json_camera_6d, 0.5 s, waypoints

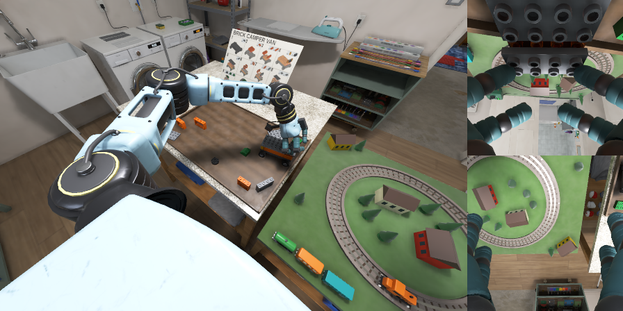R 444 -90 202, 0 61 80, -76 -51 39, 112, tips 19 -66 131, 19 66 131, -19 66 131, -19 -66 131. L 243 -26 575, 50 71 50, 46 -71 54, 47, tips 19 31 115, 19 -32 115, -19 -20 109, -19 20 109. Base. Head 40 53. Camera 1408, 0 -60 -80
{"right": {"position": [0.444, -0.090, 0.202], "rotation": [-0.645, 0.609, -0.462, -0.764, -0.513, 0.392], "gripper": 0.112, "thumb": [0.019, -0.066, 0.131], "index": [0.019, 0.066, 0.131], "middle": [-0.019, 0.066, 0.131], "ring": [-0.019, -0.066, 0.131]}, "left": {"position": [0.243, -0.026, 0.575], "rotation": [-0.732, 0.034, 0.680, 0.465, -0.706, 0.535], "gripper": 0.047, "thumb": [0.019, 0.031, 0.115], "index": [0.019, -0.032, 0.115], "middle": [-0.019, -0.020, 0.109], "ring": [-0.019, 0.020, 0.109]}, "base": [0.000, 0.000, 0.000], "head": [0.700, 0.919]}

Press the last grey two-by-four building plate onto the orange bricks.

{"right": {"position": [0.443, -0.090, 0.202], "rotation": [-0.645, 0.609, -0.461, -0.764, -0.513, 0.391], "gripper": 0.112, "thumb": [0.019, -0.066, 0.131], "index": [0.019, 0.066, 0.131], "middle": [-0.019, 0.066, 0.131], "ring": [-0.019, -0.066, 0.131]}, "left": {"position": [0.240, -0.027, 0.581], "rotation": [-0.732, 0.033, 0.680, 0.465, -0.706, 0.535], "gripper": 0.032, "thumb": [0.019, 0.025, 0.113], "index": [0.019, -0.022, 0.112], "middle": [-0.019, -0.019, 0.109], "ring": [-0.019, 0.019, 0.108]}, "base": [0.001, 0.001, 0.000], "head": [0.694, 0.911]}
